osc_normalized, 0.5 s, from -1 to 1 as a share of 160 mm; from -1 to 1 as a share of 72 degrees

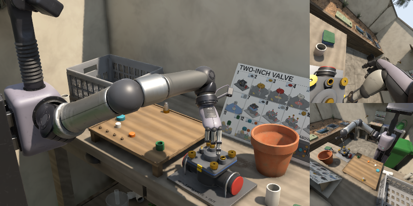R 444 -421 192, 0 0 -100, -45 -89 0, 60, tips 13 -10 103, 13 87 104, 5 37 62, -8 34 55. Base. Camera -179 -1133 768, 47 78 -42, 85 -53 -4

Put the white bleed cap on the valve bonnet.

[-0.082, 0.552, 0.000, 0.000, 0.000, 0.212, -0.26, -0.004, 0.047, 0.005, 0.000, -0.040, 0.005, 0.000, 0.000, 0.000, 0.000, 0.000, 0.000, 0.000, 0.000, 0.000]
